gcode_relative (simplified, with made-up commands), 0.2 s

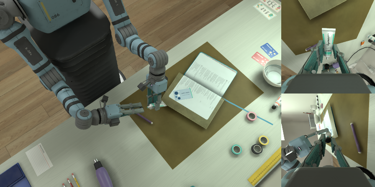R 527 21 138, 29 88 -38, -11 -36 -93, 16. L 545 101 114, 32 -29 -90, 94 -3 34, 27. Camera 826 -178 1084, -34 25 -91, 61 79 -1

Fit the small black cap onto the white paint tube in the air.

T1 G91 G1 X-0.3 Y6.4 Z-4.1 A2.1 B-1.5 C-5.3 S12.0
T2 G91 G1 X0.0 Y0.0 Z0.0 A0.0 B0.0 C0.0 S24.9
